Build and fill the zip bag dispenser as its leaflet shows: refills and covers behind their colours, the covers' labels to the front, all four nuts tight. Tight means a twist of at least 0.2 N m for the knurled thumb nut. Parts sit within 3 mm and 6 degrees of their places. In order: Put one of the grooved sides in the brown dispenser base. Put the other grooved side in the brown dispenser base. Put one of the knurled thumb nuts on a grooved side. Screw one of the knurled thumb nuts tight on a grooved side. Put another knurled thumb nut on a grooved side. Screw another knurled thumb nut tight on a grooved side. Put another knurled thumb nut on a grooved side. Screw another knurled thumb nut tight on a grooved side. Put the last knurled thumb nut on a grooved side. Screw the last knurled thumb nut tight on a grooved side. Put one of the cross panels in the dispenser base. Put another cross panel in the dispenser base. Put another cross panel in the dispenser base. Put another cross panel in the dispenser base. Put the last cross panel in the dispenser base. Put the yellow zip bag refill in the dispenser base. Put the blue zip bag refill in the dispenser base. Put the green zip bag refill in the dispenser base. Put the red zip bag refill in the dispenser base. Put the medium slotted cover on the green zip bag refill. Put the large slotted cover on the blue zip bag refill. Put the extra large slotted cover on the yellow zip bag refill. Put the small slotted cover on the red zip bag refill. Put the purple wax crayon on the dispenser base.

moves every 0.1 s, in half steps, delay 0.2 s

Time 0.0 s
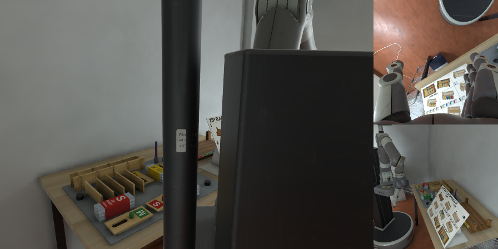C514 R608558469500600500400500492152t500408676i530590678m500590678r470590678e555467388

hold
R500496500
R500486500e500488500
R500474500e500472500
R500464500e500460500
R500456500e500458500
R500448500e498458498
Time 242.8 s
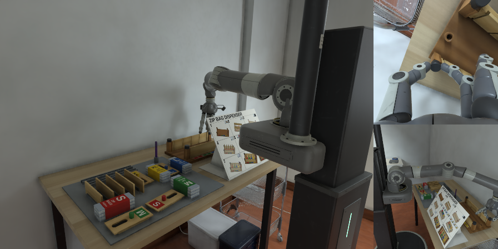C514 R540597630500600500470500405023t500476676i530606672m500522678r470606672e543511533

R498500499500410500500t500497500i500498502m500504500r500498502
R501500498499400502500t500497500i500499501r500499501
R501498498499400502500i500508495r500508495e507490503
R500498500500400500500i500515489m500501500r500515489
R500500500500400500500m500501500
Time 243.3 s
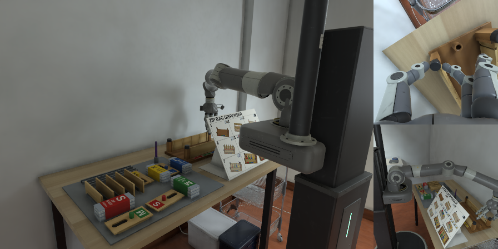C514 R540596630500600500542500409031t500472676i530605672m500526678r470605672e545508534

R500498500500398500500i500508494r500508494
R502498501500396500500i500505496r500505496
R498500499500396500500i500505496r500505496
R499500502500396500500i500505496r500505496
R502500501500396500500i500505496r500505496
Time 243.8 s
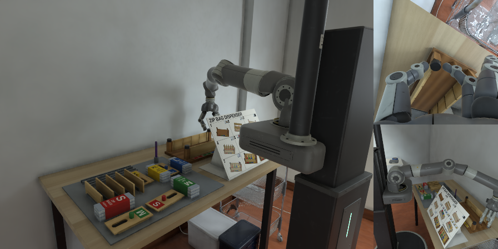C514 R540596630500600500599500484033t500471676i530617664m500527678r470616664e548504535

R500500500500396500500i500505495r500505495
R498498499500394500500i500504496r500504496
R498498499500394500500i500505496r500505496
R498498499497396500500e513496503
R500500500498396499500i500504496r500504496
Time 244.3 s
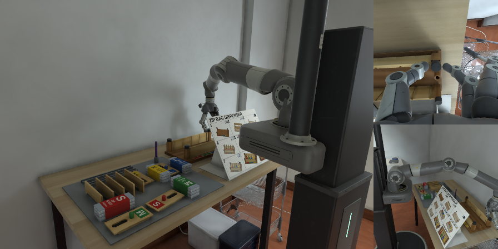C514 R539596630500600500565500576033t500471676i530620661m500527678r470620661e552500536

R500502500500396500500i500501499r500501499
R500500500500396500500
R501498498500396500500
R500498500500396500500
R500498500498396499500
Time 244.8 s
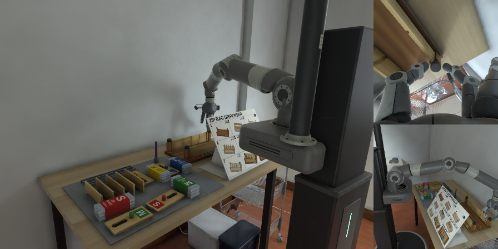C514 R539597630500600500471500596033t500471676i530625657m500527678r470625657e556497537

R500500500498394499500
R503500500499396502500
R503500500500410500500
R500498500500432500500
R498500499500460500500
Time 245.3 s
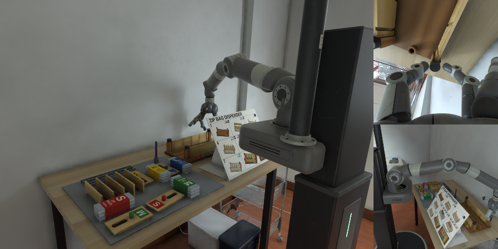C514 R540596630500600500404500527033t500471676i530625657m500527678r470625657e561496539

R500500500500484500500
hold
hold
Rt500501500m500499500
R500500500500502500500t500505500m500495500
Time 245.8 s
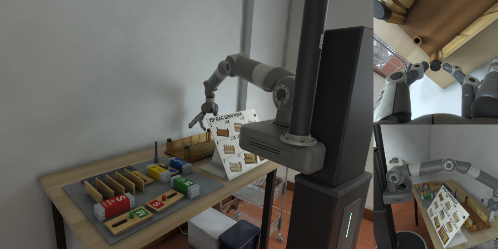C514 R539596630500600500400500502033t500471676i530625657m500527678r470625657e562495539

hold
R500500500500502500500t500505500m500495500
R500500500500508500500t500501500m500495500
R498500499500530500500m500495500
R498500499500556500500t500504499i500499501m500496499r500499501e484504495
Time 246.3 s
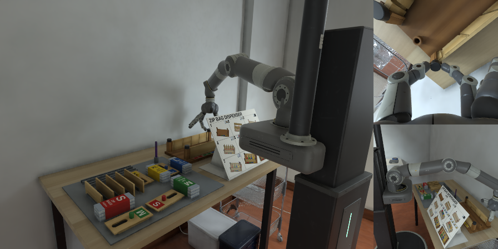C514 R540596630500600500400500505024t500475676i530625657m500522678r470625657e562496539

R498500499500580500500t500508498i500494505m500492497r500495505
R500500500500594500500t500510497i500493506m500488495r500493506
R500500500500600500500i500492506m500488495r500492507
R500500500500602500500t500510497i500492506m500487495r500491507
R500500500500602500500i500492506r500493505
